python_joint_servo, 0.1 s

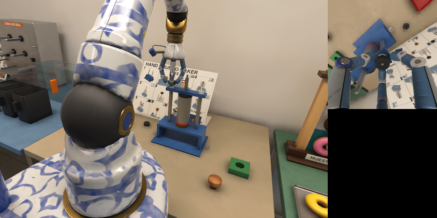R joints -3 29 6 88 -3 64 -11, 555 62 270, -1 1 -100, 94 35 -1, 37, tips 0 -27 147, 23 13 147, -23 13 146. Torso joints 579. Base. Camera -162 -204 511, 83 34 -44, 40 -91 5
arm.servo_j([-0.045, 0.510, 0.105, 1.534, -0.049, 1.109, -0.196])
arm.gripper.move(0.037)
arm.move_thumb(0.000, -0.027, 0.147)
arm.move_index(0.023, 0.013, 0.147)
arm.move_middle(-0.023, 0.013, 0.146)
torso.move(0.579)
base.move(0.000, 0.000, 0.000)

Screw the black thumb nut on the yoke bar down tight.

arm.servo_j([0.033, 0.518, 0.215, 1.532, -0.115, 1.115, -0.681])
arm.move_thumb(0.000, -0.026, 0.147)
